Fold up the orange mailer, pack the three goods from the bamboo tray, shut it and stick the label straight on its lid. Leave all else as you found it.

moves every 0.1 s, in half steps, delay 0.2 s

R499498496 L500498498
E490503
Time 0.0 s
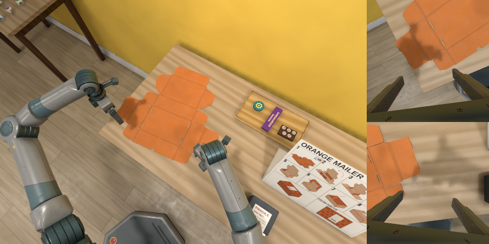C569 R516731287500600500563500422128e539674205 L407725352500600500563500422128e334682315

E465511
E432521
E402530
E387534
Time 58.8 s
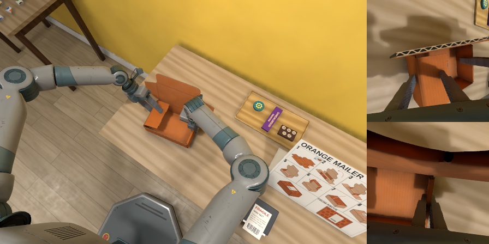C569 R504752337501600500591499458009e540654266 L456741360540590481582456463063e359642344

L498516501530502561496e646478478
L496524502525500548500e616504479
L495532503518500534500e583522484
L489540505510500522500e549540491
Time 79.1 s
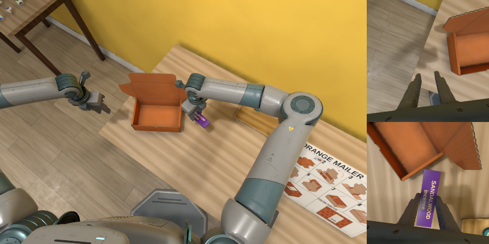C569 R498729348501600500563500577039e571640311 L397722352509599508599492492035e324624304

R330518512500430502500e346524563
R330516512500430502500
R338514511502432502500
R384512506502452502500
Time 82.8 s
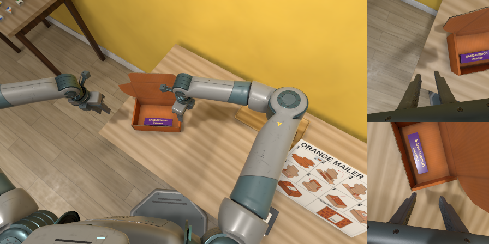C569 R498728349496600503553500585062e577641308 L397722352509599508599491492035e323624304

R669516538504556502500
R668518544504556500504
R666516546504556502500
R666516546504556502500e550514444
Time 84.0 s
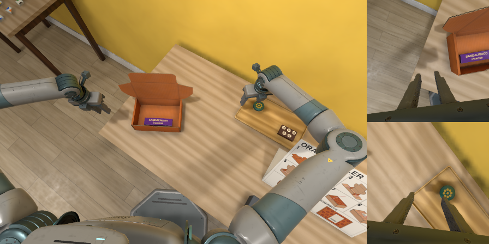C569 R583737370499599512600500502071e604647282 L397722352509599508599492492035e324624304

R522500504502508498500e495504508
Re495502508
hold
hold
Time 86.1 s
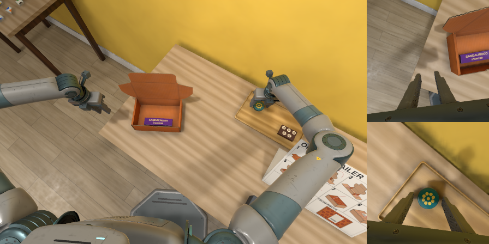C569 R590756372501599514600500493074e601657284 L397722352509599508599492492035e324624304

R500498498500500500494
hold
R500498496500500500494
hold
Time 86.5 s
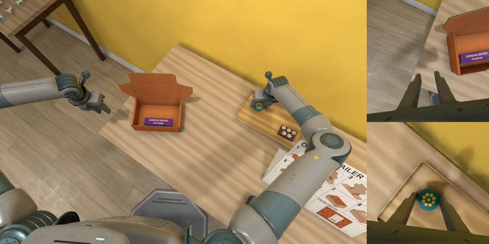C569 R590757372501599514600500493062e600657285 L397722352509599508599492492035e324624304

R498496498500500500494
hold
R498488498500500500494
R498442498
R490394497
R457374487e517436485
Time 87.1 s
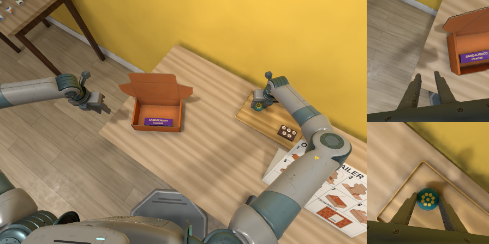C569 R590757372501599514600500493056e601656284 L397722352509599508599492492035e324624304

R416384474
R377418461
R352448454
R340470451
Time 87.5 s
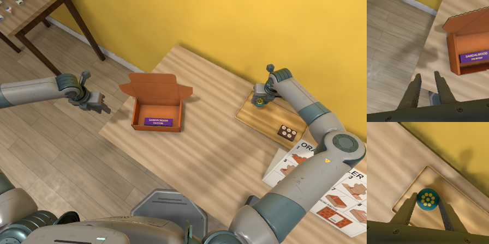C569 R582739370501599514600500493056e604646282 L397722352509599508599492492035e324624304

R334476452e474484536
R332478450e467484544
R334478450e458488553
R334478450e448488560
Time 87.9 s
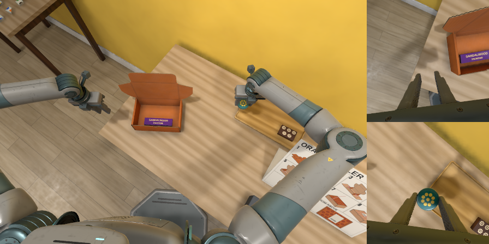C569 R557733363501599514600500493056e601644286 L397722352509599508599492492035e324624304

R334480450
R334480452
R334480456
R333484468e404498583
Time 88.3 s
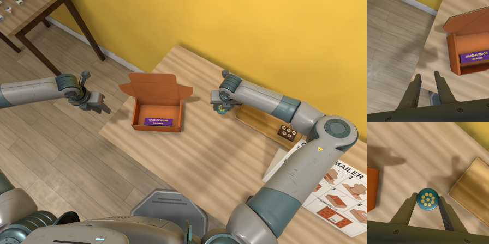C569 R530730355501599514600500493056e592642295 L397722352509599508599492492035e324624304

R330490484e386500588
R332498508e370504589
R333506526e358512586
R334510540e349514579
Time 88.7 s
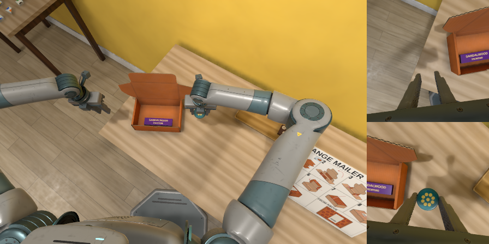C569 R503728351501599514600500493056e575642309 L397722352509599508599492492035e324624304

R335510546
R337512550
R337510550
R339512549e336524536
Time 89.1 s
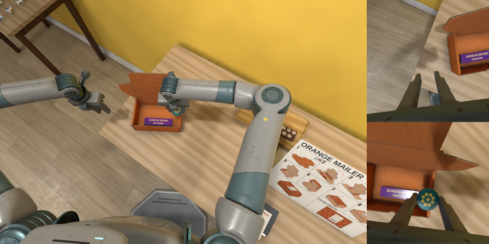C569 R473730359501599513600499493056e550644321 L397722353509599508599492492035e324624304

R347510547
R390506534
R439500518
hold
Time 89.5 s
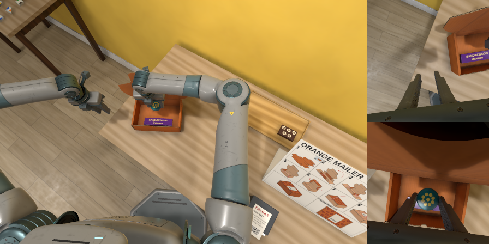C569 R450732366502599513600499493056e524648326 L396722352509599508599492492035e324624304

hold
hold
hold
hold
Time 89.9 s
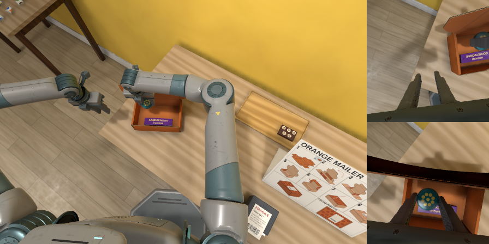C569 R445732367501599514600500493056e522648326 L397722352509599508599492492035e324624304

R502498498
R506500498
hold
hold
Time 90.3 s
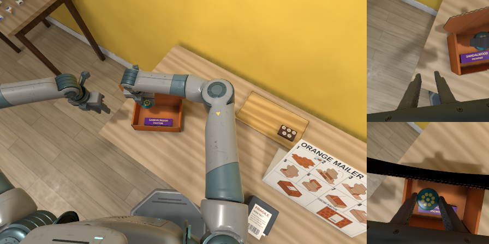C569 R445732367501599514600500493056e522648326 L396722352509599508599491492035e324624304

hold
hold
R500540498502500500500
R502584498
R502620496e479576493
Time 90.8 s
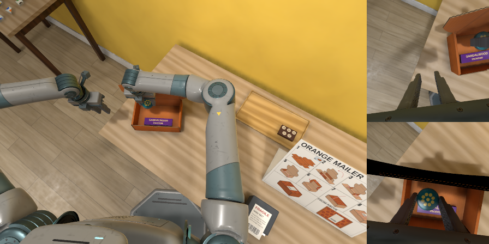C569 R445733367501599514600500493056e522649326 L396722352509599508599491492035e324624304

R502624498e477576492
R502600498
R502568498
R502534496
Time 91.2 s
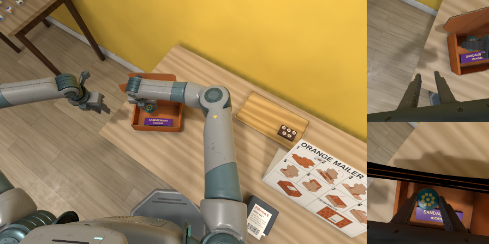C569 R445751368501599514600500493056e519660325 L397722353509599508599491492035e324624304

hold
hold
R502498498500498500510
hold
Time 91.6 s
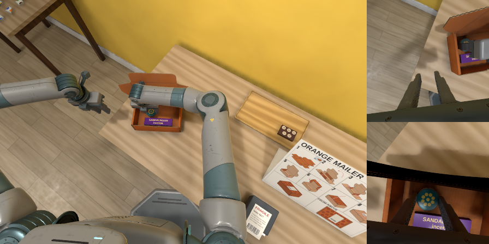C569 R445758367501599514600500493056e519663325 L396722352509599508599491492035e324624304

hold
hold
R502490498
R502454498
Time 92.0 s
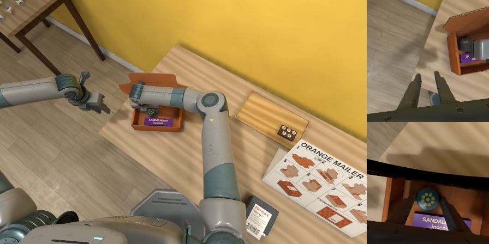C569 R445758367501599514600500494066e519663325 L396722352509599508599491492035e324624304

R502410498
R502368498e519420509
R512350495500498500503e527408508
R549364483500482500500e566416501
